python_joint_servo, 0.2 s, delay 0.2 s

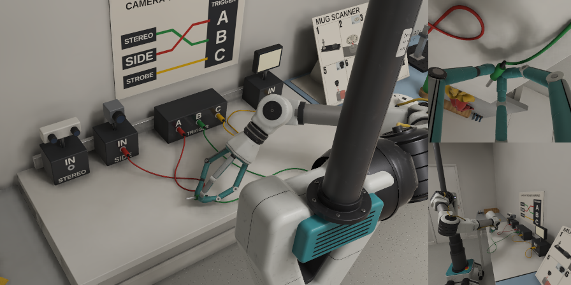R joints 50 58 -70 105 -80 54 30, 444 -60 34, 0 65 -76, -100 0 -1, 8, tips 0 -14 199, 4 7 197, -5 7 197. Torso joints 368. Camera -354 414 995, 65 -41 -64, -48 -88 7
arm.servo_j([0.877, 1.015, -1.220, 1.826, -1.393, 0.944, 0.529])
arm.gripper.move(0.008)
arm.move_thumb(0.000, -0.014, 0.199)
arm.move_index(0.004, 0.007, 0.197)
arm.move_middle(-0.005, 0.007, 0.197)
torso.move(0.368)

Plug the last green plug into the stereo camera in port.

arm.servo_j([1.021, 0.855, -1.269, 1.822, -1.605, 0.986, 1.122])
arm.gripper.move(0.045)
arm.move_thumb(0.000, 0.021, 0.183)
arm.move_index(-0.029, -0.017, 0.176)
arm.move_middle(0.028, -0.016, 0.176)
